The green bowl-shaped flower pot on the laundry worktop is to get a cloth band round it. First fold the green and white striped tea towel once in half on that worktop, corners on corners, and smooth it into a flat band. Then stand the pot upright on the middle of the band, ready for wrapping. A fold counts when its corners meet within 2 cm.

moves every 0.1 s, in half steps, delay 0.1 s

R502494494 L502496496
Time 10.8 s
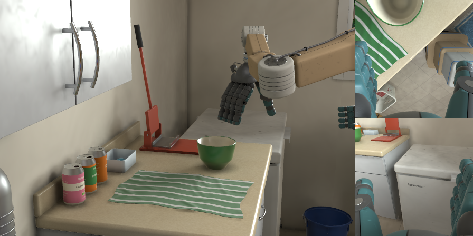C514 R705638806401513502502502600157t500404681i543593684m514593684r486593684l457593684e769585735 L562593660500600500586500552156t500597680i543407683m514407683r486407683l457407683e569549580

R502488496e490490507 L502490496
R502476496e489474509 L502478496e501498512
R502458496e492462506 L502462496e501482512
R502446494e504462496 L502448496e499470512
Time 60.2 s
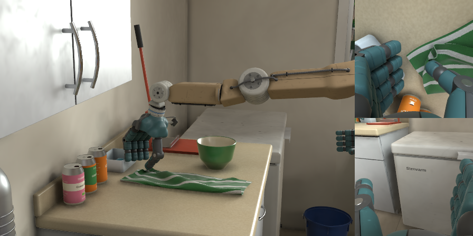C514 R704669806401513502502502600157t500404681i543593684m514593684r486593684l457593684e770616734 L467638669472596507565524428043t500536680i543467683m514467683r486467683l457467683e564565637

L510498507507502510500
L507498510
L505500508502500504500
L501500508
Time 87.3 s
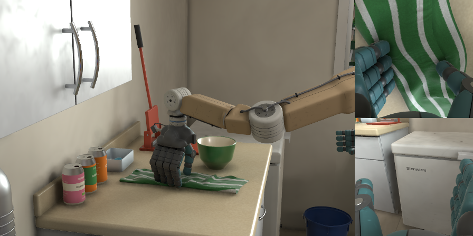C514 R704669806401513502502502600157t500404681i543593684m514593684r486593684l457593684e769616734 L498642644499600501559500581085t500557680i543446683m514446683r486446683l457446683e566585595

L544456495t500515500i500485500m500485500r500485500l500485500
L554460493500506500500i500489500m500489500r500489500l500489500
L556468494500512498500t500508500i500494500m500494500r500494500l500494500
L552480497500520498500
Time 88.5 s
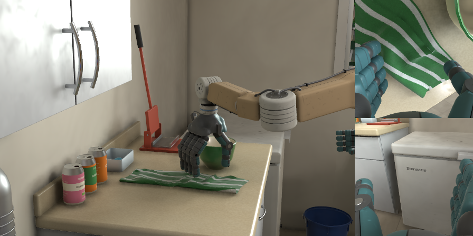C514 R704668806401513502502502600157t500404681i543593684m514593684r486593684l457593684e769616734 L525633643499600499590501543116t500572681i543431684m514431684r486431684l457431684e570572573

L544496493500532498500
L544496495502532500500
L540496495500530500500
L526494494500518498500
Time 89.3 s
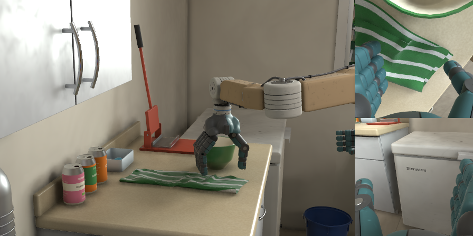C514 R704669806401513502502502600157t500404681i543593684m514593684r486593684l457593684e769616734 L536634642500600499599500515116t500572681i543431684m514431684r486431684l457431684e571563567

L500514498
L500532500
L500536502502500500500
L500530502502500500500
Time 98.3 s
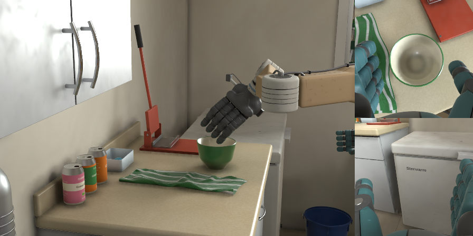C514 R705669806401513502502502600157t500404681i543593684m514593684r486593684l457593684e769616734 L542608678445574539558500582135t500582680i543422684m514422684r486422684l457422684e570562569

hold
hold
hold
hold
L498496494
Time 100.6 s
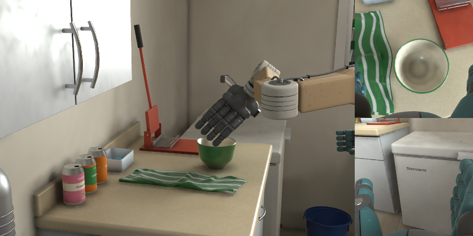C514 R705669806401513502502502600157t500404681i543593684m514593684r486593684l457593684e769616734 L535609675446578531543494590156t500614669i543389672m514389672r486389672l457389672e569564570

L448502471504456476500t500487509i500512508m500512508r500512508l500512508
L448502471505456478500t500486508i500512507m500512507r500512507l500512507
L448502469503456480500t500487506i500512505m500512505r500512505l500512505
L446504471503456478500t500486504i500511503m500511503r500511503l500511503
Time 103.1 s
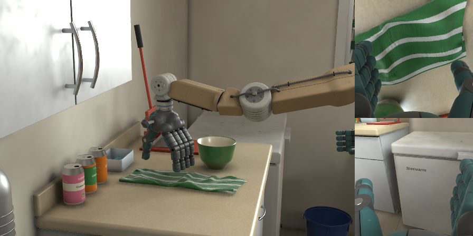C514 R704669806401513502502502600157t500404681i543593684m514593684r486593684l457593684e769616734 L487633656500600500419500559148t500588681i543414684m514414684r486414684l457414684e563575621

Li500495500m500495500r500495500l500495500
hold
Lt500503499i500499500m500499500r500499500l500499500
L506496498t500501499i500502500m500502500r500502500l500502500
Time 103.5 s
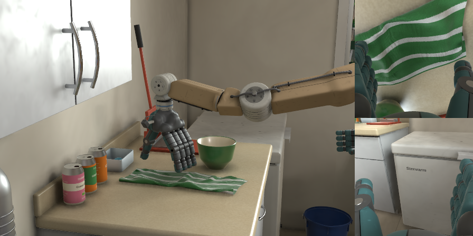C514 R704669806401513502502502600157t500404681i543593684m514593684r486593684l457593684e769616734 L487633656500600500419500559156t500594681i543406684m514406684r486406684l457406684e563575621

L506506498t500497499i500505500m500505500r500505500l500505500
L508520499502498500500i500505500m500505500r500505500l500505500
L510530499t500496500i500505500m500505500r500505500l500505500
L510530499t500496500i500504500m500504500r500504500l500504500
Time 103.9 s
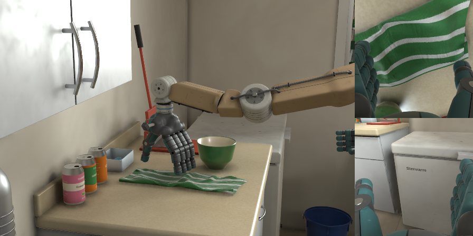C514 R704669806401513502502502600157t500404681i543593684m514593684r486593684l457593684e769616734 L487636656500600500419500558154t500591681i543412684m514412684r486412684l457412684e563576621

L510524499i500501500m500501500r500501500l500501500
L508516499t500498501
L506514498t500500499i500500499m500500499r500500499l500500499
L506512498t500500499i500501500m500501500r500501500l500501500
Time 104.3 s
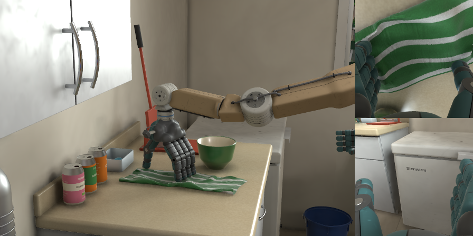C514 R704669806401513502502502600157t500404681i543593684m514593684r486593684l457593684e769616734 L488642656500600500419500558149t500588681i543414684m514414684r486414684l457414684e564580620

L506506498t500499500
Lt500500499
Lt500498500i500502500m500502500r500502500l500502500
Lt500498501
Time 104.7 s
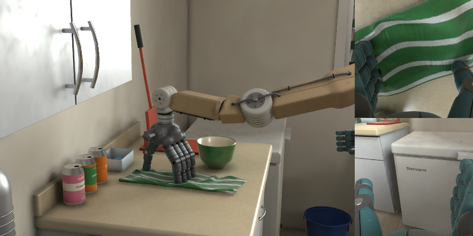C514 R704669806401513502502502600157t500404681i543593684m514593684r486593684l457593684e769616734 L488644656500600500419500558147t500588680i543415684m514415684r486415684l457415684e564580621

Lt500498501
Lt500498501i500501500m500501500r500501500l500501500
L508496499
L510496501
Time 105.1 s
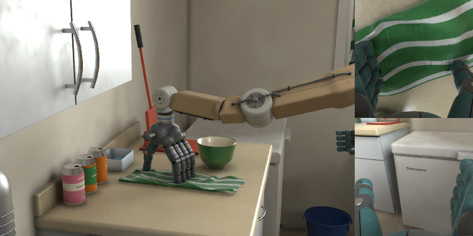C514 R704669806401513502502502600157t500404681i543593684m514593684r486593684l457593684e769616734 L488644656500600500419500558144t500586681i543417684m514417684r486417684l457417684e564580621

L510494501
hold
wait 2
L506498498
L506500498
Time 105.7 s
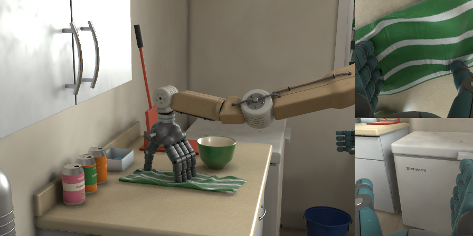C514 R704669806401513502502502600157t500404681i543593684m514593684r486593684l457593684e769616734 L489644657500600500419500558143t500586681i543417684m514417684r486417684l457417684e564581620

L506502498
L506504498
hold
hold
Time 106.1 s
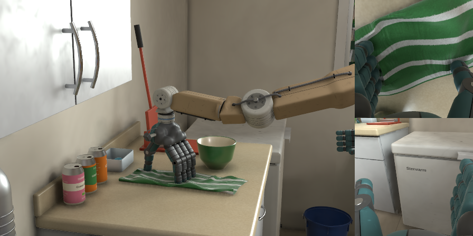C514 R705669806401513502502502600157t500404681i543593684m514593684r486593684l457593684e769616734 L489644657500600500419499558143t500586681i543417684m514417684r486417684l457417684e564581620

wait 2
L504504500t500502500i500498500m500498500r500498500l500498500
L502504502500502500500t500506501i500495501m500495501r500495501l500495501
L500504504500504500500i500492500m500492500r500492500l500492500
L502504504t500509499i500492500m500492500r500492500l500492500
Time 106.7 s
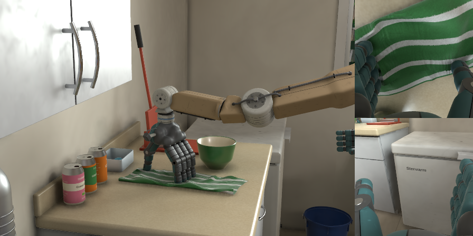C514 R705669806401513502502502600157t500404681i543593684m514593684r486593684l457593684e769616734 L488644657500600501419499559148t500588681i543414684m514414684r486414684l457414684e564580622

L502504504500502500500t500507498i500494499m500494499r500494499l500494499
L502504502t500506497i500496499m500496499r500496499l500496499
Lt500504498
Li500498500m500498500r500498500l500498500
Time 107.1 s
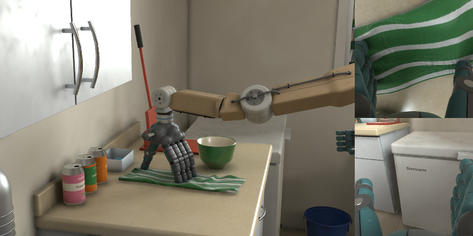C514 R704669806401513502502502600157t500404681i543593684m514593684r486593684l457593684e769616734 L487644659500600501420500560156t500596681i543406683m514406683r486406683l457406683e564578625

Li500499500m500499500r500499500l500499500
hold
Li500501500m500501500r500501500l500501500
hold
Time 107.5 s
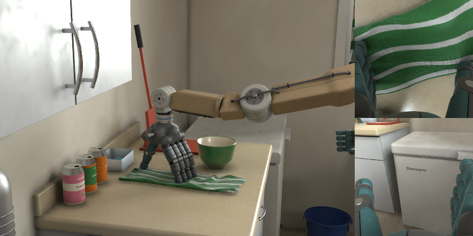C514 R704669806401513502502502600157t500404681i543593684m514593684r486593684l457593684e769616734 L487644659500600500420500560156t500599679i543405683m514405683r486405683l457405683e564578626

L506494498t500499501
L506480498i500501501m500501501r500501501l500501501
L506466498t500498501
L510448495t500498501i500501500m500501500r500501500l500501500
L514440493
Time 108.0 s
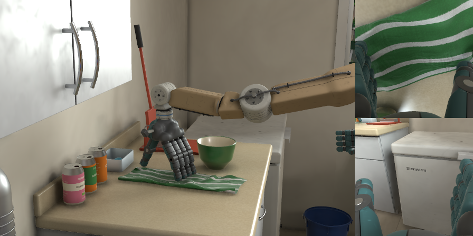C514 R704669806401513502502502600157t500404681i543593684m514593684r486593684l457593684e769616734 L487640659500600500420500560156t500598680i543406684m514406684r486406684l457406684e564577624

L512458495
L508484497
hold
hold
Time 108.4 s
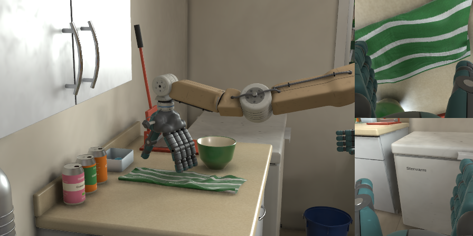C514 R705669806401513502502502600157t500404681i543593684m514593684r486593684l457593684e770616734 L488634658500600500420500560156t500597680i543407683m514407683r486407683l457407683e563576621

L506510502500490500500
L506524506500480500500
L506528508500480500500
L506524506500482502500
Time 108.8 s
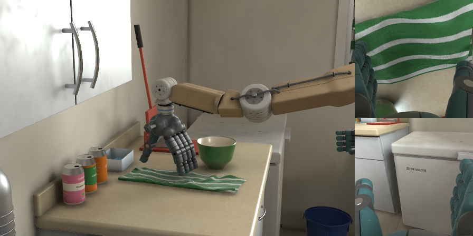C514 R704669806401513502502502600157t500404681i543593684m514593684r486593684l457593684e769616734 L488638659500600500415500553156t500597680i543407683m514407683r486407683l457407683e563577623

L506520502500488502500
L506514498
L506508498
L508508497
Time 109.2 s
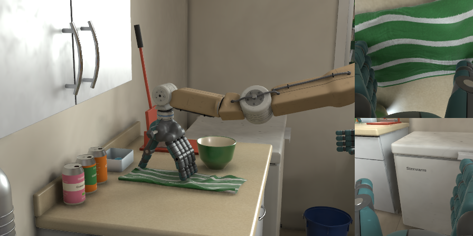C514 R704669806401513502502502600157t500404681i543593684m514593684r486593684l457593684e770616734 L488643660500600500411500546156t500597680i543407683m514407683r486407683l457407683e564578625

L508504497
hold
hold
L506494500500502500500
L506494502500506500500
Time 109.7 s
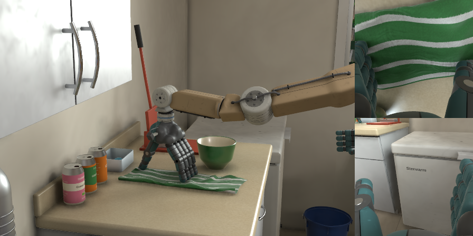C514 R704669806401513502502502600157t500404681i543593684m514593684r486593684l457593684e770616734 L488644660500600500412500547156t500597680i543407683m514407683r486407683l457407683e564579625

L508496503500506500500
L508496501500506500500
L508496501
L508494501500504502500t500499500
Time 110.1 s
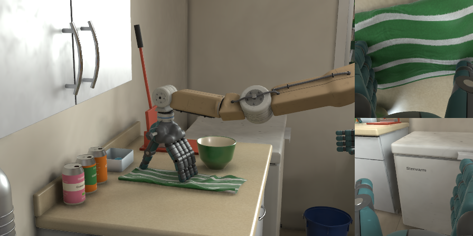C514 R704669806401513502502502600157t500404681i543593684m514593684r486593684l457593684e770616734 L488644661500600500414500550156t500597680i543407683m514407683r486407683l457407683e564578626

L508496501500506502500
L506496500500506500500
hold
L508494499
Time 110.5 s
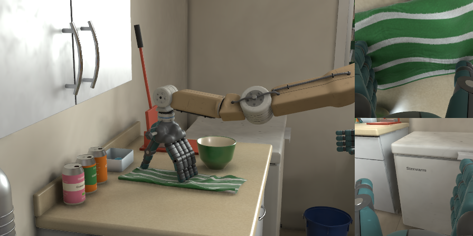C514 R704669806401513502502502600157t500404681i543593684m514593684r486593684l457593684e770616734 L488644662500600500416500554156t500596680i543407683m514407683r486407683l457407683e564579626

hold
hold
hold
hold
